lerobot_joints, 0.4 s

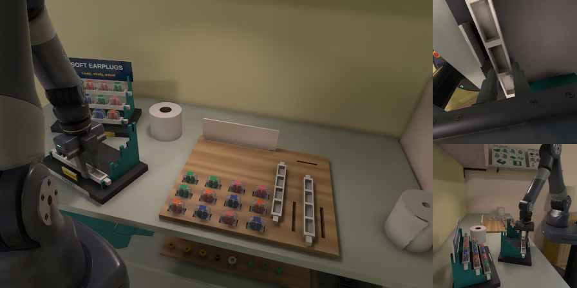R joints -40 39 111 -7 34 -43, 327 204 792, -1 -9 -100, 100 -3 0, 24. Torso joints 463. Base. Camera -40 -365 1320, 72 39 -58, 50 -86 5
{"j1.pos": -39.7, "j2.pos": 38.9, "j3.pos": 110.8, "j4.pos": -6.5, "j5.pos": 33.9, "j6.pos": -43.2, "grip.pos": 22, "t1.pos": 463.2, "forward.pos": 0.0, "left.pos": 0.0, "turn_left.pos": 0.0}

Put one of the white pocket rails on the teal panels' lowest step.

{"j1.pos": -39.6, "j2.pos": 38.3, "j3.pos": 110.8, "j4.pos": -6.5, "j5.pos": 34.5, "j6.pos": -43.2, "grip.pos": 36, "t1.pos": 463.3, "forward.pos": 0.0, "left.pos": 0.0, "turn_left.pos": 0.0}
